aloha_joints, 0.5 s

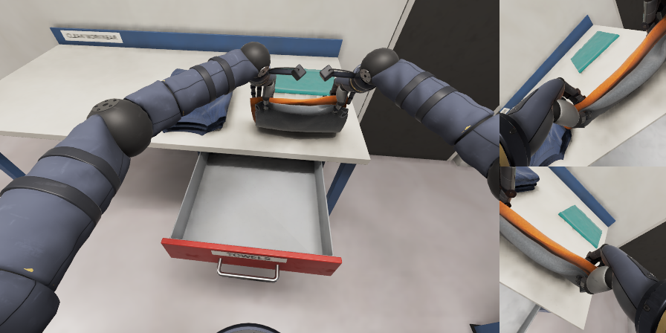R joints 81 29 -75 64 56 -59 33, 752 -194 946, 8 0 -100, 99 8 8, 11, tips 16 40 123, 20 65 125, 4 66 125, -13 63 123, -27 63 109. L joints 84 7 -80 50 53 -59 40, 758 16 947, 9 -1 -100, -98 16 -9, 8, tips 16 -33 125, 22 -56 126, 4 -55 127, -12 -48 122, -27 -49 110. Torso joints 650. Base. Head 6 49. Camera 128 8 1359, 66 7 -75, 10 -100 0
[1.463, 0.119, -1.396, 0.880, 0.931, -1.030, 0.695, 0.08, 0.016, -0.033, 0.125, 0.022, -0.056, 0.126, 0.004, -0.055, 0.127, -0.012, -0.048, 0.122, -0.027, -0.049, 0.110, 1.406, 0.513, -1.311, 1.119, 0.985, -1.034, 0.582, 0.12, 0.016, 0.040, 0.123, 0.020, 0.065, 0.125, 0.004, 0.066, 0.125, -0.013, 0.063, 0.123, -0.027, 0.063, 0.109, 0.650, 0.000, 0.000, 0.000, 0.099, 0.849]

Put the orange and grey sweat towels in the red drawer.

[1.523, 0.217, -1.357, 1.101, 0.953, -1.193, 0.756, 0.00, 0.019, -0.066, 0.111, 0.020, -0.039, 0.119, 0.005, -0.044, 0.121, -0.012, -0.047, 0.122, -0.027, -0.049, 0.110, 1.468, 0.573, -1.277, 1.270, 1.014, -1.180, 0.624, 0.00, 0.019, 0.062, 0.113, 0.020, 0.050, 0.120, 0.004, 0.060, 0.123, -0.012, 0.060, 0.121, -0.027, 0.063, 0.109, 0.650, 0.000, 0.000, 0.000, 0.097, 0.850]
